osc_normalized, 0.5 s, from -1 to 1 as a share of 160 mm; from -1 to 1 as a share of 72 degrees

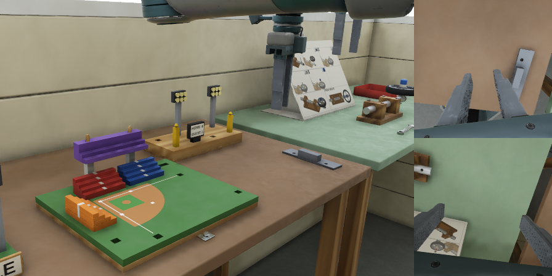R 472 -501 266, 0 0 -100, 0 100 0, 128. L 453 -73 161, 0 0 -100, 18 -98 0, 36. Base. Camera -19 803 367, 59 -75 -29, -78 -63 4

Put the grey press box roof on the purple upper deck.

[0.000, 0.000, 0.000, 0.000, 0.000, 0.000, -1.00, -0.228, -0.444, -0.465, 0.001, -0.001, -0.199, 0.44, 0.000, 0.000, 0.000]
